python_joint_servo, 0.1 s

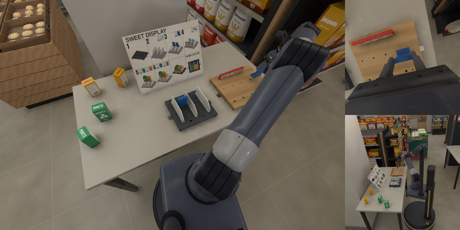R joints 48 59 38 18 75 -67, 553 -446 980, 32 8 -94, 27 -96 1, 49. Torso joints 494. Base. Head -9 58. Camera 9 141 1505, 52 -8 -85, -16 -99 0
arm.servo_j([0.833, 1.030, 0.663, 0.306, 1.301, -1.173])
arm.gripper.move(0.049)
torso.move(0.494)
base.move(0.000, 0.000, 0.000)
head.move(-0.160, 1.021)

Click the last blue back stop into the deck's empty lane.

arm.servo_j([0.813, 0.927, 0.744, 0.301, 1.318, -1.146])
arm.gripper.move(0.039)
head.move(-0.162, 1.019)
